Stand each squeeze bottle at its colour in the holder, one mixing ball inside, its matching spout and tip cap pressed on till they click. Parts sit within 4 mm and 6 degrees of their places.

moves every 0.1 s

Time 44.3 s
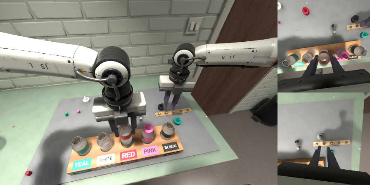C544 R540610333500600499600500497025e604526298 L490597294500600500598500517047e418515282

R502525507501495500500 L502504496
R500515503
R500507501
hold
hold
hold
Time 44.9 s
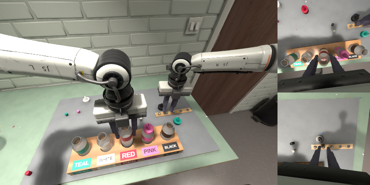C544 R540616334500600500600500500025e603528299 L491598294500600500599500517047e418515283

hold
R500506500 L500505500
R500513500 L500510500
R500514500 L500516500
R500511500 L500518500e502506503
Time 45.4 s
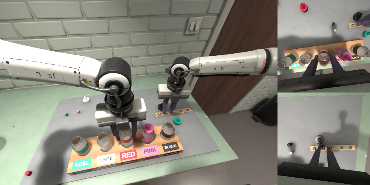C544 R540621334500600500600500500025e603530300 L491603294500600500598500517047e418517283

R500506500 L500516500e501504502
R500502500 L500512500
L500507500
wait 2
R500500500500500500475 L500500500500500500512
hold
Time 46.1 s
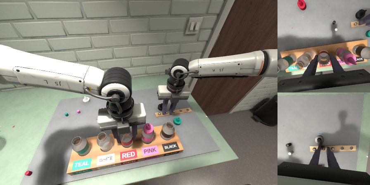C544 R540622334500600500600500500025e603531300 L491607294500600500599500517047e419519284

hold
hold
hold
hold
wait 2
L500491500
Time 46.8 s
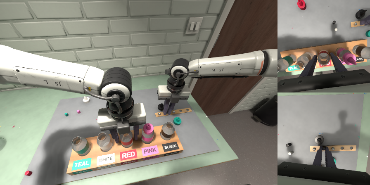C544 R540622334500600500600500500012e603531300 L491607294500600500599500517059e419519284

L500480500
L500467500
R500499500 L499458500
R498492498 L493462502
R493483496 L485474505
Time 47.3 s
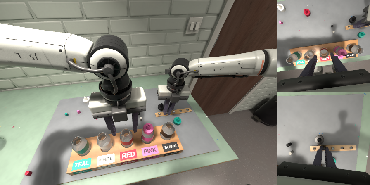C544 R540622334500600500600500500012e603530300 L490592294500600500599500517059e416512280

R483475489 L472490509
R472470482 L461502514e468504485
R465470478 L454510518e466509484
R461473476 L453513522e467513484
R460476475 L454514525e473514486
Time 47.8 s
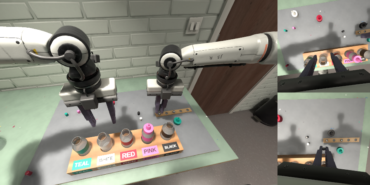C544 R524606324500600501600500500012e594522303 L469591303500600500599500517059e400515273

R459478474 L455514528e478514488
R458479473 L458514531e483512490
R458480473 L460515533
R459481474e463485503 L463514536
R459481474e461483500 L464515539
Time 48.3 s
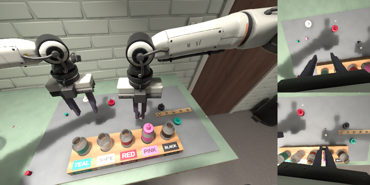C544 R501594310501600500600499500012e575514306 L446599320500600499599500517059e392523269

R458482473 L468514541
R457484473 L471514543
R457489473 L474514546
R458494474 L477513547
R465504478 L481511544
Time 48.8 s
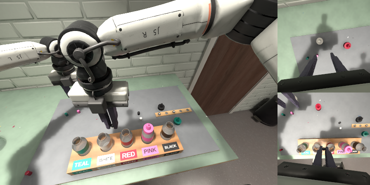C544 R480587296501600500600499500012e551509304 L431606341500600499599500517059e399531276

R475513484 L486510539
R487516492 L492507528
R495514497 L497504517
R499508499 L500501509
hold
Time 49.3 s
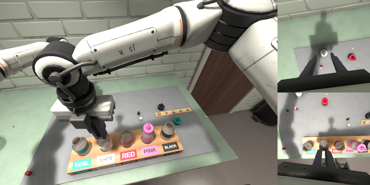C544 R471593290500600500600500500012e543512304 L425610357500600499599500517059e411536284

hold
hold
hold
R500500500500500500513 L500502500500500500467
L501505500
